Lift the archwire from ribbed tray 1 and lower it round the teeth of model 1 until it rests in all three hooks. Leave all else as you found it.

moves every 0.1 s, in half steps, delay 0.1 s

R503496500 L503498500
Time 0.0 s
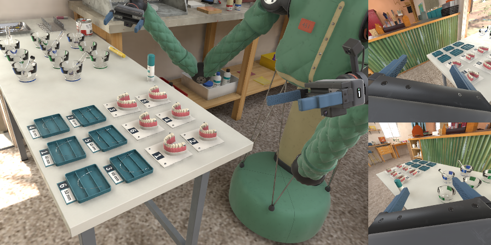C533 R446573529484521404402488514110e538649617 L553559370404516477486543589110e626658442

L497500500488502495500
L487502500468504490500
L471508503444508480500
L454512505424510470500
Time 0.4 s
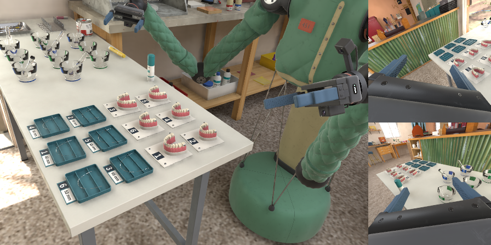C533 R446573529484521404402488514110e538649617 L550560370405518476490557581110e629659439

L443514507414514463500
L437516509411516460500
L437518509411520457500e568458382
L434518509411524457500e560444376
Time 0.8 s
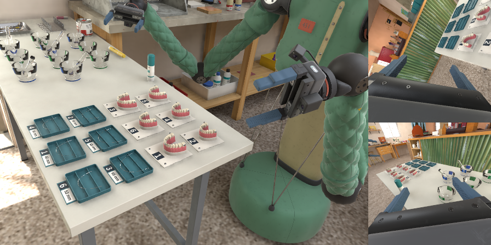C533 R446573529484521404402488514110e538649617 L536564372409529471522595523110e648654414

L434518509413526456500e546430377
L436518507417528455500
L437516509419530454500
L437516509419534454460
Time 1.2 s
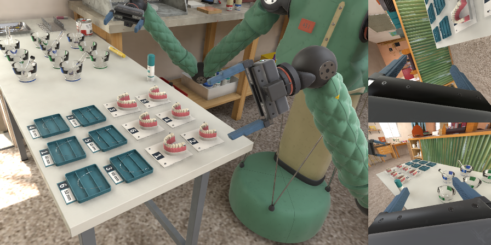C533 R446573529484521404402488514110e538649617 L523568374413538467548582467110e654643395

L434516509419538451460
L434516509420540449460
L435516510423542450465
L435516510426546450500
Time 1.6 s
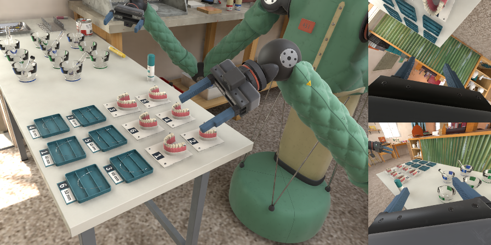C533 R446573529484521404402488514110e538649617 L508573376420548465552527419062e653623376

L435514510429548447500
L435514510430550449500
L435514510433554449500
L435514510435556448500
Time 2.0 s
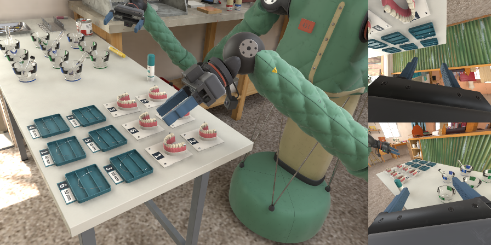C533 R446573529484521404402488514110e538649617 L494577378427558464518465408059e644602365

L435512510436558449500e435406485
L435514510438562448500
L435514510440564448500
L435516513442566450500
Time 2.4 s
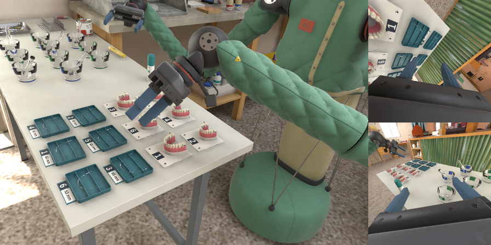C533 R446573529484521404402488514110e538649617 L480581380435567464463431438059e632582361

L437516512446568452500
L437514512449570452500
L438514510451572452500
L437514512451574452500
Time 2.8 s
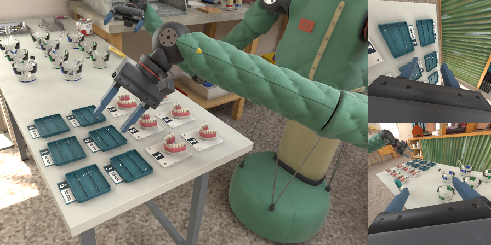C533 R446573529484521404402488514110e538649617 L465586382444575466421439496059e618566363

L437516512454576455500
L438518510457578455500
L441522508462574459500
L443524507470566465500
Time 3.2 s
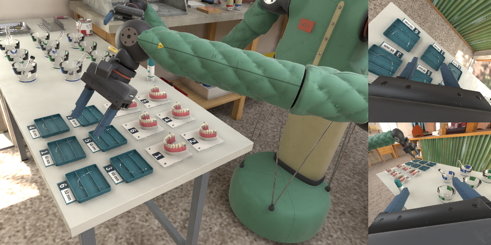C533 R446573529484521404402488514110e538649618 L451590384453582469421476557059e603554370

L450534503478552471500
L462542498484536482500
L475540495492520491500
R504496499 L489530493497508497500
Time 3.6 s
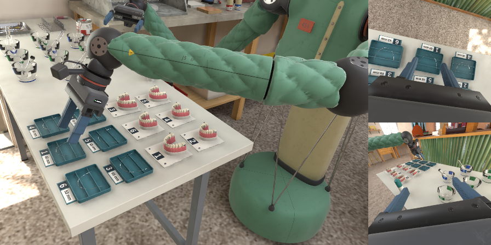C533 R446573529484521404402488514110e538649618 L441598384458586472443499582059e590551380

L499516496
hold
L502496499
hold
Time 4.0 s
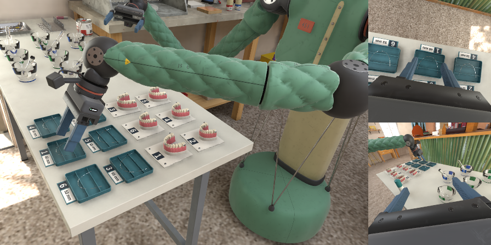C533 R446573529484521404402488514110e538649618 L440602384459587472445500583059e589553381

hold
L503496500
hold
L506492500
hold
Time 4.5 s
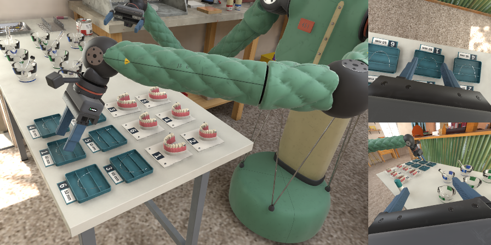C533 R446573529484521404402488514110e538649618 L440602384459587472444500583059e589553382

L506494500
hold
hold
hold
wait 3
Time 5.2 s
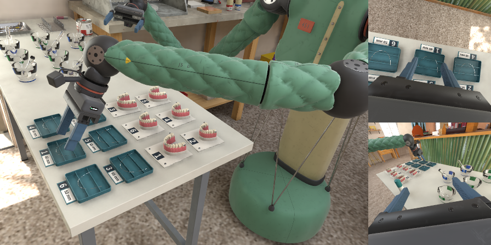C533 R446573529484521404402488514110e538649618 L440601384459587472444500583059e589553381

hold
L502500499
L500504497
L500508497
L500508497
L499508498
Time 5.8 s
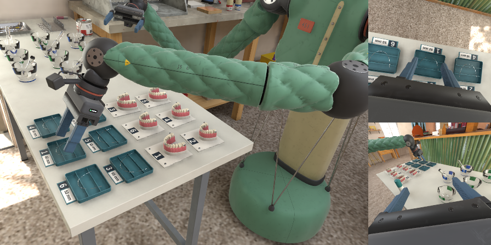C533 R446573529484521404402488514110e538649618 L440603383459587472444500583059e589553382

L500506500e485506516
L503506500e483504514
L504504499
L503504500
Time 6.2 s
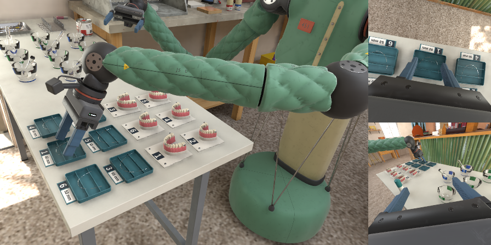C533 R446573529484521404402488514110e538649618 L439605383459587472444500583059e588554382

L503504500
L503502500
L503502500
hold
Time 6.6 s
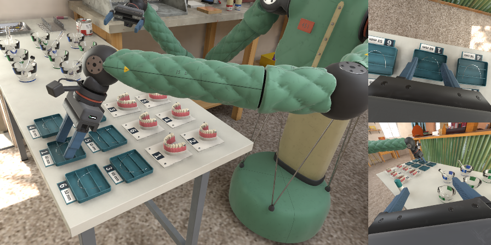C533 R446573529484521404402488514110e538649618 L439607383459587472444500583059e588554382

hold
hold
L503496500498500501495
hold
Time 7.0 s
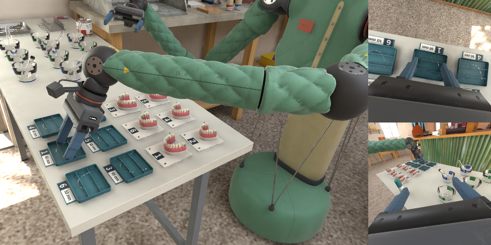C533 R446573529484521404402488514110e538649618 L439607383458587472444500583059e588554382

hold
hold
hold
L503492500
L503488500
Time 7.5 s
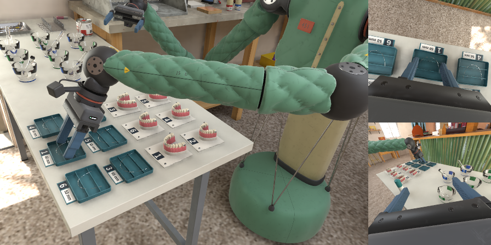C533 R446573529484521404402488514110e538649618 L439607383458586472444500583054e588554382

L503482500
L504480499
L504478499
L503480500
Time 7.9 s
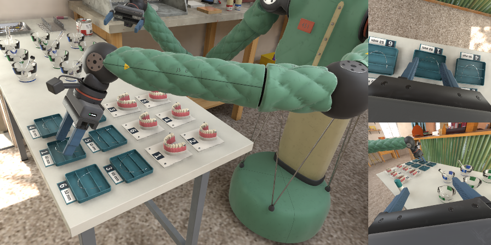C533 R446573529484521404402488514110e538649618 L439605383458586472444500583054e588553382

L503484500
hold
hold
hold
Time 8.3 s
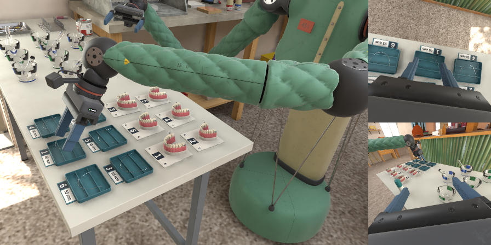C533 R446573529484521404402488514110e538649618 L439602383458586472444500583054e588552382

L513494502500498500500
L527492504
L549490506500498500500
L569490507500496500500
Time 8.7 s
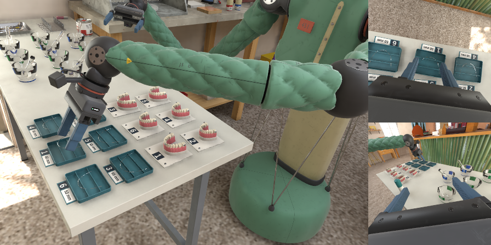C533 R446573529484521404402488514110e538649617 L441602383459586471444501583054e590552380

L587486510
L598484514502496499500e565498453
L603484513502494499500e565498456
L603486513500494500500e563502460
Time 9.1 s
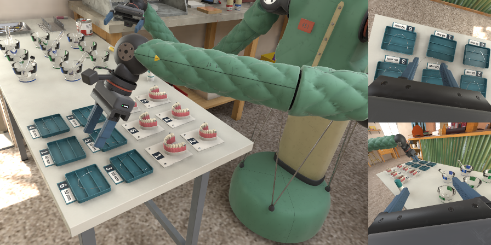C533 R446573529484521404402488514110e538649618 L461599386459586470441500581054e607551367

L605488513500494500500e569504460
L605486513502496499500e568500463
L603484513502496499500e567500467
L603488513502494499500e562498471
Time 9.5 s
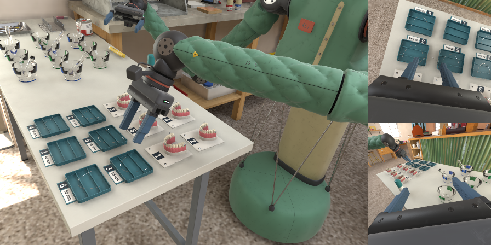C533 R446573529484521404402488514110e538649618 L479597388460586468439500579054e620550359

L591494512
L579502509500496497500
L553508507
L529514504
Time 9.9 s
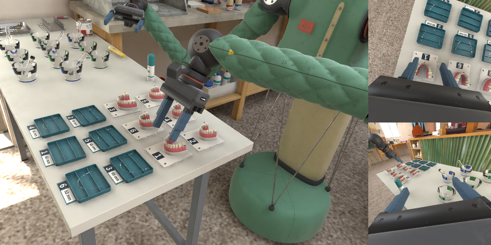C533 R446573529484521404402488514110e537650618 L498595390461586467436500577054e634550353

L514508501
hold
hold
hold
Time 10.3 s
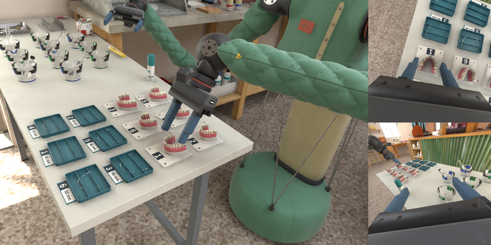C533 R446573529484521404402488514110e537650617 L502598391462586467436501577054e636550352

L500500497
L497504497
L497506497
L502506499
hold
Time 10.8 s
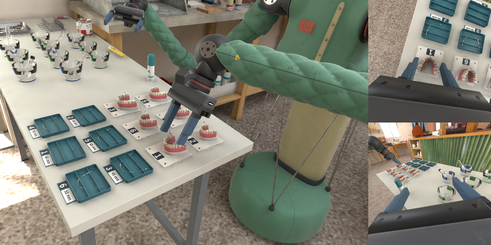C533 R446573529484521404402488514110e538650618 L501599390462586467436501577054e636551353

L503502500
hold
hold
hold
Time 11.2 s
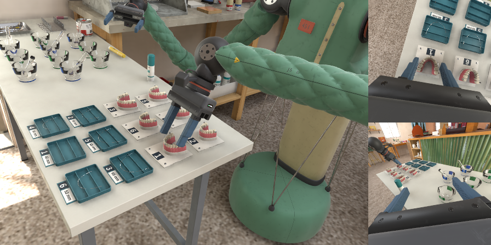C533 R446573529484521404402488514110e538650618 L501600391462586467436501577054e636552353

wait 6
L502498499
hold
L503500500
L503500500
L503502500
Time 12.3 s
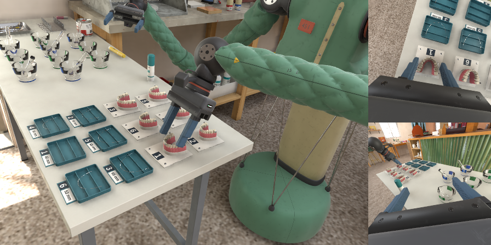C533 R446573529484521404402488514110e538650618 L501600390462586467436501577054e636552353

hold
L503500500
L503500500
hold
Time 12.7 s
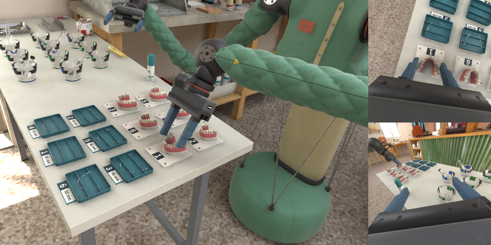C533 R446573529484521404402488514110e538650618 L501601390462586467436501577054e636552353

hold
hold
L502498499500502500514
hold
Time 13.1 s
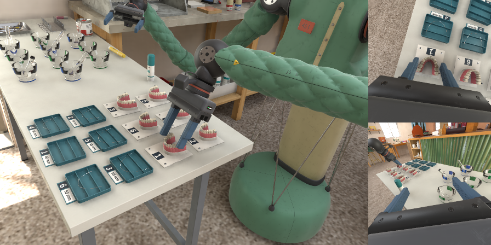C533 R446573529484521404402488514110e538650618 L501601391462586467436501577054e636552353

hold
L503496500
L503492500
L504486502
L507476502
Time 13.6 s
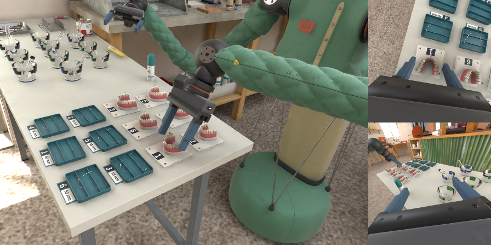C533 R446573529484521404402488514110e538650618 L501601390462586468436501577068e636552353

L508464504
L508454504
L508452506
L508458506
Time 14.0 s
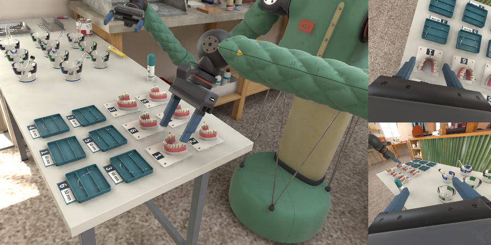C533 R446573529484521404402488514110e538650618 L502594391462586467436501577068e636549352

L505470503
L504484499
L503492500
hold
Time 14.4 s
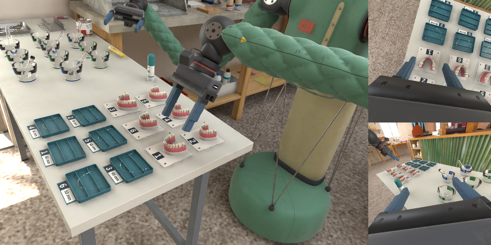C533 R446573529484521404402488514110e538650618 L503588392462586467436501577068e636547352

hold
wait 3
L503500500
hold
hold
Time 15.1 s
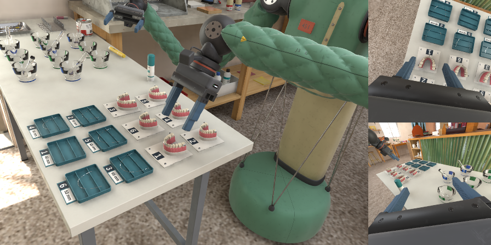C533 R446573529484521404402488514110e538650618 L503588392462586468436501577068e636547352

hold
hold
hold
hold
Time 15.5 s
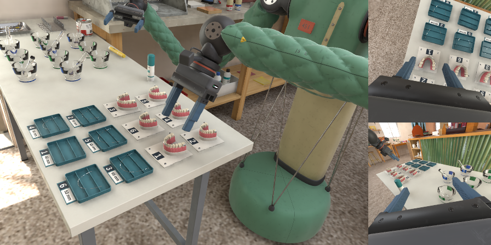C533 R446573529484521404402488514110e538650618 L503589392462586468436501577068e636547352

hold
hold
hold
hold
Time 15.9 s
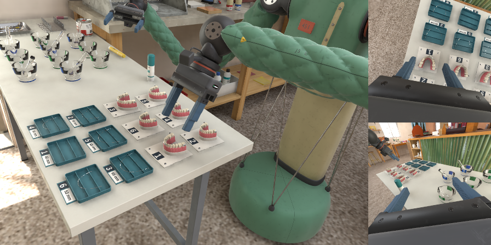C533 R446573529484521404402488514110e538650618 L503589392462586468436501577068e636547352

done
